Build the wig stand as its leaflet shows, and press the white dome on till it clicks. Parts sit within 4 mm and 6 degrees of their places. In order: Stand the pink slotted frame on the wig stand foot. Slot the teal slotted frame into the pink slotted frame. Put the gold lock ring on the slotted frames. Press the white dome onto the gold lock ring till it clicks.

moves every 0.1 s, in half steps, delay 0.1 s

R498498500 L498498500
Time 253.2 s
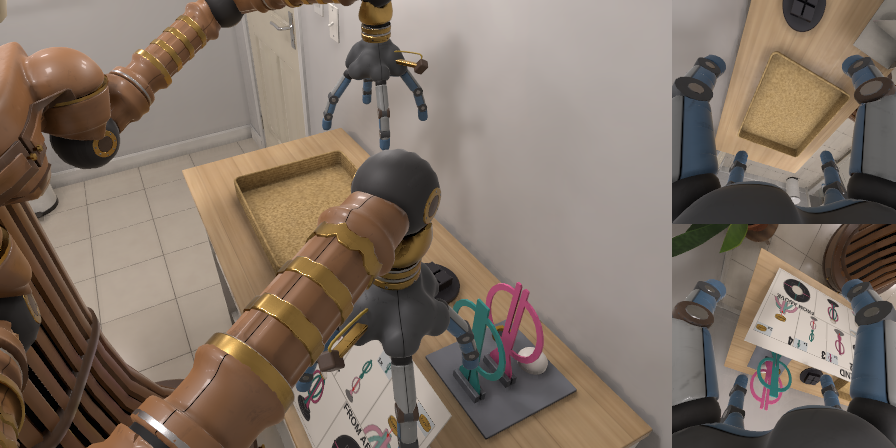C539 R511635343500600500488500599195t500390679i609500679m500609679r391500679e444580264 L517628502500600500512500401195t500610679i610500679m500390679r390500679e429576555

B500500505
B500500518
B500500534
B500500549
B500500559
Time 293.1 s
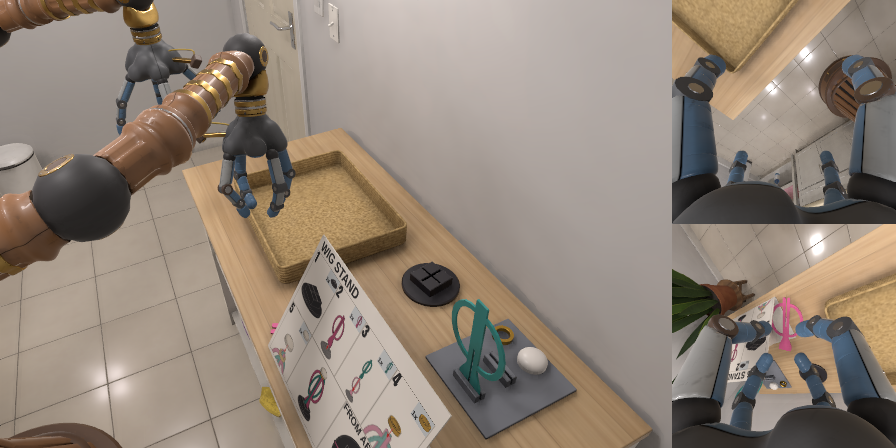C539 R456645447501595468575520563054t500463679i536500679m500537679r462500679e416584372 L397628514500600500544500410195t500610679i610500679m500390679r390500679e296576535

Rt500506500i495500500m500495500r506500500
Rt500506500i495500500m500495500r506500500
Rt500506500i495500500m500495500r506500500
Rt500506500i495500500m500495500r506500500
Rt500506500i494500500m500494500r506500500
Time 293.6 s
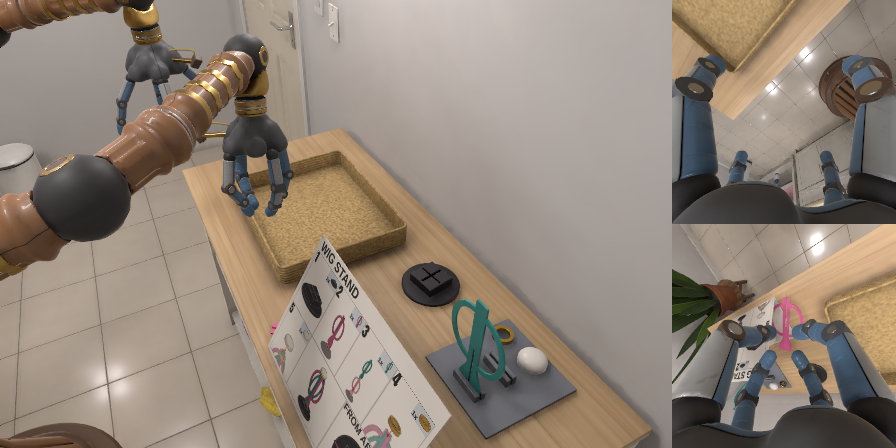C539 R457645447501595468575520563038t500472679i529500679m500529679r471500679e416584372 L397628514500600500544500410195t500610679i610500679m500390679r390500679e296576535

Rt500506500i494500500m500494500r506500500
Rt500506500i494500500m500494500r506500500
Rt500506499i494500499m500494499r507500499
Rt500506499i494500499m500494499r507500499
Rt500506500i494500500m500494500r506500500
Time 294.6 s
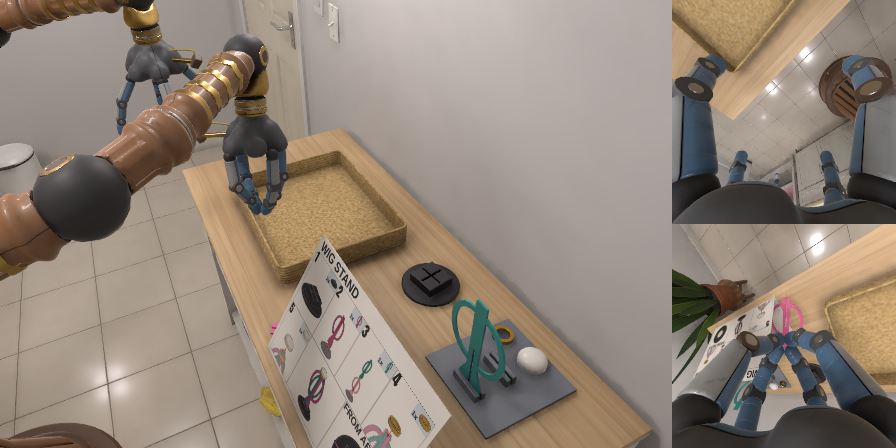C539 R457645447501595468575520563006t500489679i514500679m500514679r487500680e416584372 L397628514500600500544500410195t500610679i610500679m500390679r390500679e296576535

R506508496t500505499i493500499m500493499
R517520496t500506497i492500496m500493496r509500495
R531540497t500507496i491500495m500492496r510500495
R546560496i492500496
R555574495i490499496m500491496r511499495
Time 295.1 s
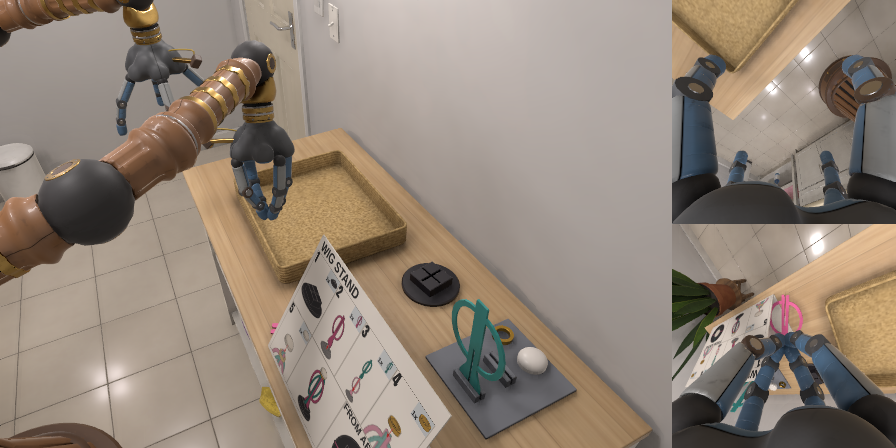C539 R461650447500595468575521563001t500491681i512501681m500512680r488501681e417588374 L397628514500600500544500410195t500610679i610500679m500390679r390500679e296576535

R556580493501498498500t500507497
R551584489t500506497i491500495r510500495e490556537
R544588484t500506497i493500496m500493496r508500496e491556529
R535590481t500505497e496560518
R526594476501498498500i493500496e500558506
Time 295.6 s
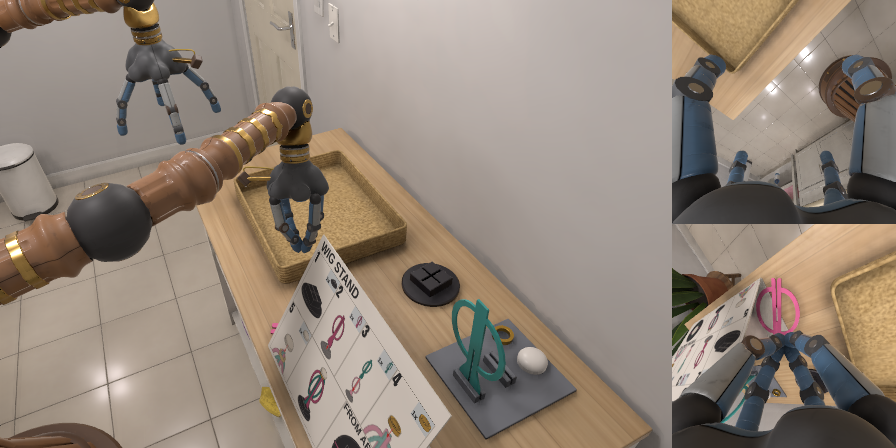C539 R476672446500595468574521563001t500491681i512501681m500511681r489501682e416602381 L397628514500600500544500410195t500610679i610500679m500390679r390500679e296576535

R516594470r508500495
R506590468503498499500t500506496i492501495m500492496r509501495
R500574472
R499548480
R496526488t500505497m501492496
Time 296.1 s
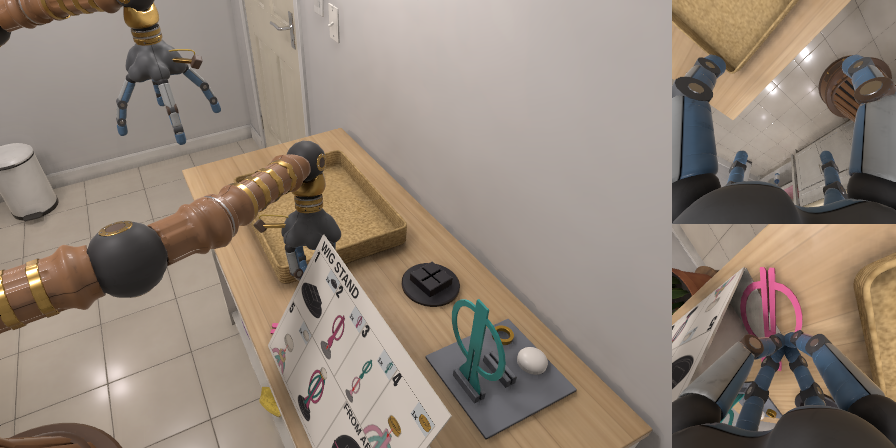C539 R480698439501595468574521564001t500491680i512501681m500512681r489501681e419615376 L397628514500600500544500410195t500610679i610500679m500390679r390500679e296575535

R496510492r508501495
R498502495
hold
Ri493501496
Rr508501496
Ri493500496m500493496
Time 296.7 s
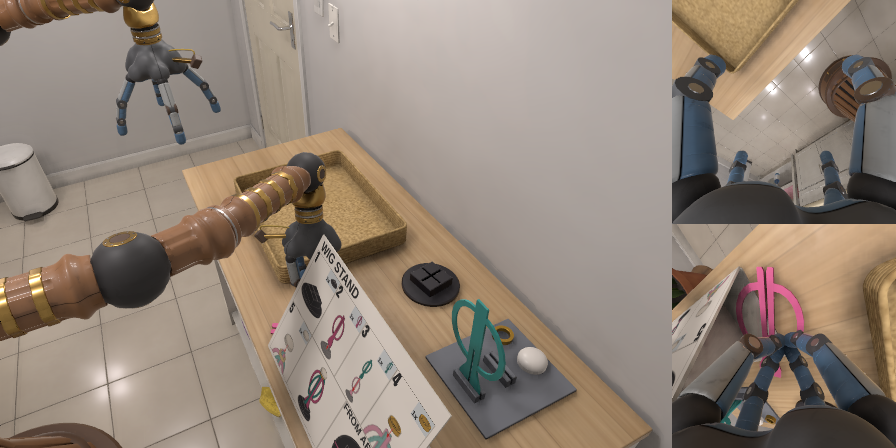C539 R480701438501595469574520565001t500490679i512501680m501511680r488501681e420617374 L397628514500600500544500410195t500610679i610500679m500390679r390500679e296575535

Rt500504497
hold
Rm500493496r507502496
hold
Ri493501496
R496498494r507501496
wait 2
R499500497i494501496m500494496
R496512492
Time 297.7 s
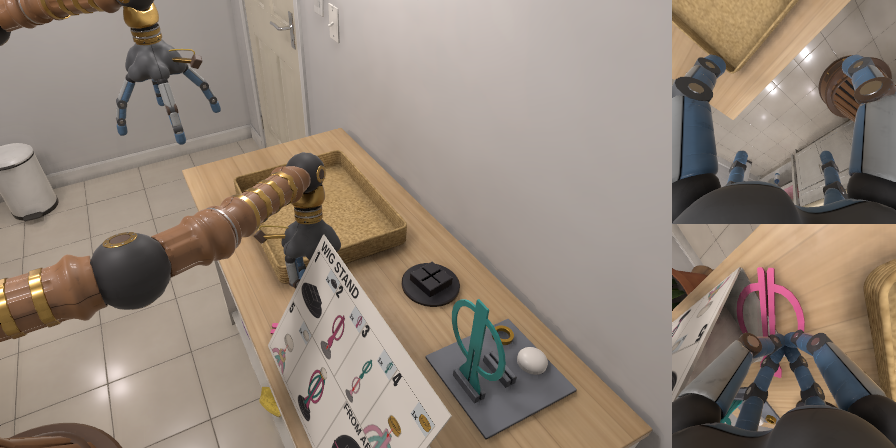C539 R480701437501595469574520565001t500490679i512501680m500511680r488501680e421617373 L397628514500600500544500410195t500610679i610500679m500390679r390500679e296575535

R496524488
R497532484t500504498i494500497
R496534483
R497530486r506501497
R498522489
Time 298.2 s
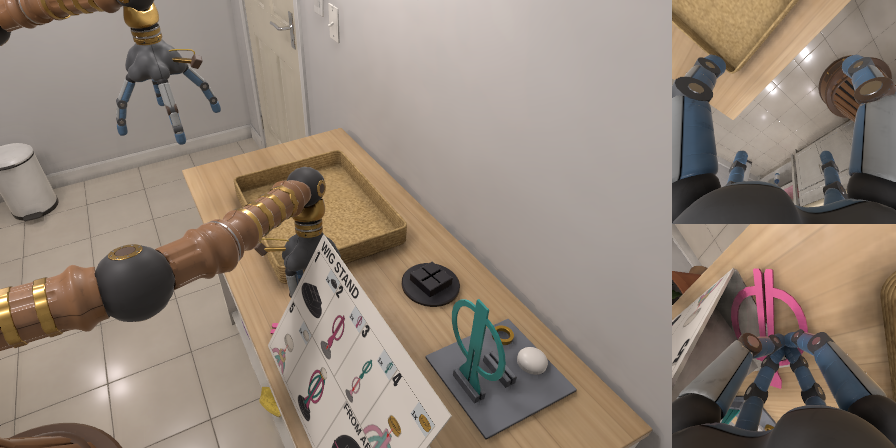C539 R479710435501595469574521565002t500490679i512501680m501512680r489501680e422621371 L397628514500600500544500410195t500610679i610500679m500390679r390500679e296575535

R497514490t500503498
R496512494
R488508504504500500500
R479504511511500500500t500503497
R475504514516500497500m501495497e513492471
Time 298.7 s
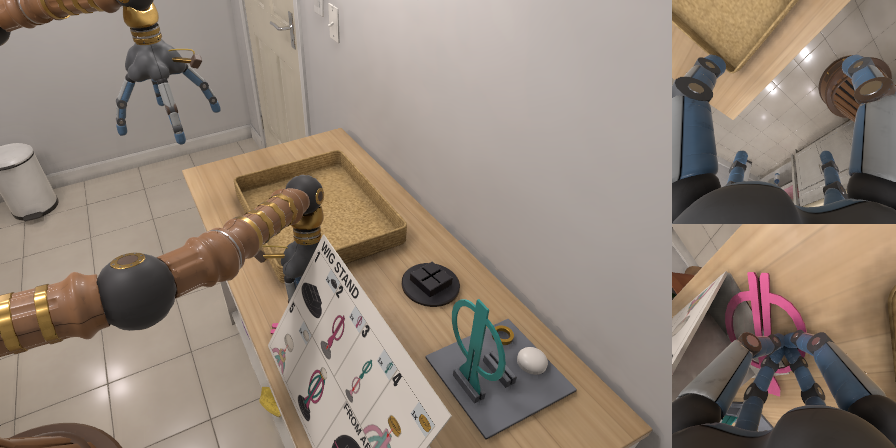C539 R478713435501596471574519565002t500490679i511500679m500511679r488501680e422623369 L397628514500600500544500410195t500610679i610500679m500390679r390500679e296575535

R473504516516498497500r506501496e512492468
R469502514518498496500i496501498m502495497e515500459
R469502514522498493500
R468502512523498489500t500503498i496502498r505501497
R467502509523496489500i497502498m501495497
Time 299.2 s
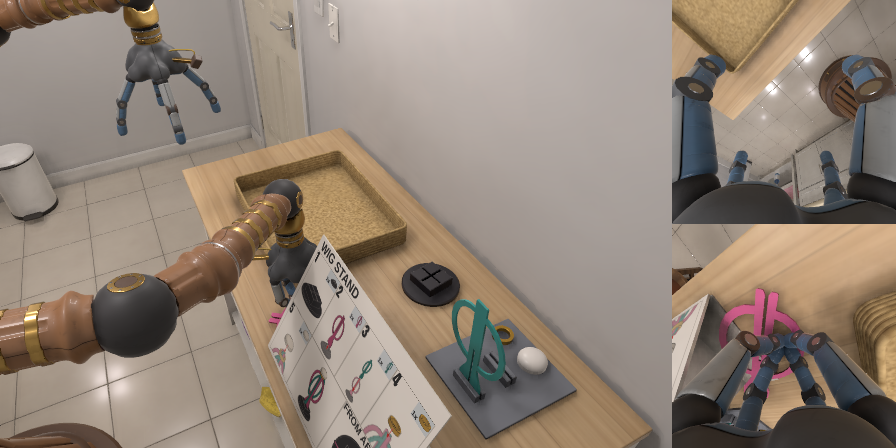C539 R471713440508599487573503568002t500490678i511500679m500512679r488501680e427620355 L397628514500600500544500410195t500610679i610500679m500390679r390500679e296575535

R467502509523496489500i497501498m501495497
R467500509520498492500t500505498i494501497m501493496r508501496
R466500506517500496500t500497501i502500501m501500500r500500499
R468500505513504499500t500500501i498500501m500497500r503500500
R466500505511508500500t500501500i497500500e502504490
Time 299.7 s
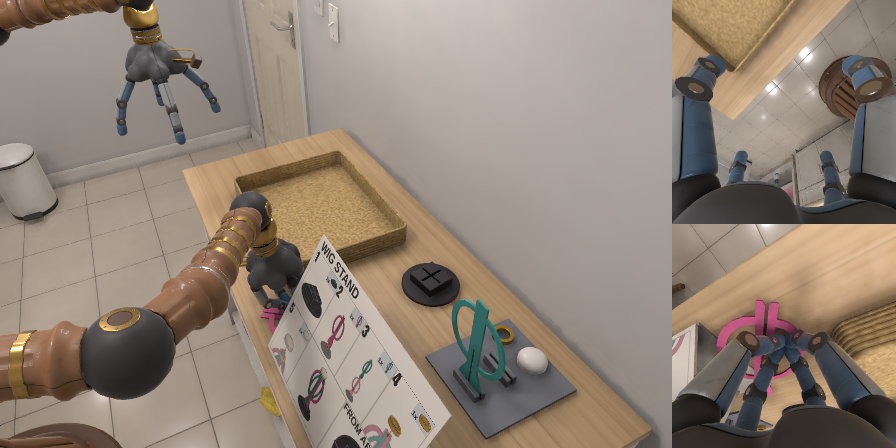C539 R463713443517598505572484568004t500489678i512501679m500512679r487501680e430619340 L397628514500600500544500410195t500610679i610500679m500390679r390500679e296575535

R467502503508510501500t500502500m500495499r505500499e501504492
R465502502506510502500t500504500i496500499m501494499e500508494
R466502500506512502500t500501499i496499498m500495497r506499497e500510500
R466502500504514501500t500504497i490499495m500489494r512499494e499508502
R467504498504514501500t500508494i484499491m500484490r517499490e499508502
